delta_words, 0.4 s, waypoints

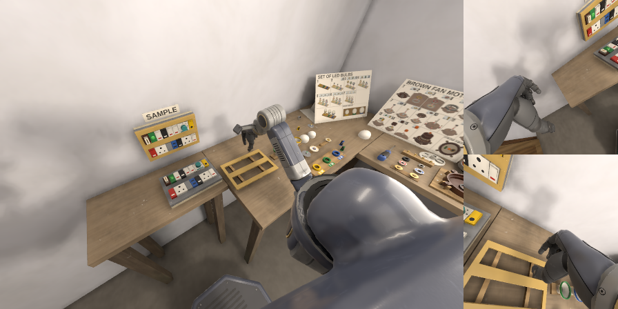R 71 463 526, 1 100 0, -35 0 94, 17, tips 15 24 124, 16 70 125, 6 43 74, -10 40 65, -21 39 59. L -433 289 56, 0 100 0, 57 0 -82, 52, tips 15 1 125, 15 -88 126, 6 -43 74, -10 -40 66, -21 -39 60. Base. Head -35 45. Camera 586, 0 70 71, 100 0 0

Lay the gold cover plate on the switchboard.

R right 26 down 7 tipaway 1 ccw 2 tipright 2 open 4t500497500i500503500m500500500r500500501l500500500 L right 71 down 35 away 55 tipaway 0 close 23t500482500i500514500m500500500r500500500l500500500 B500500500
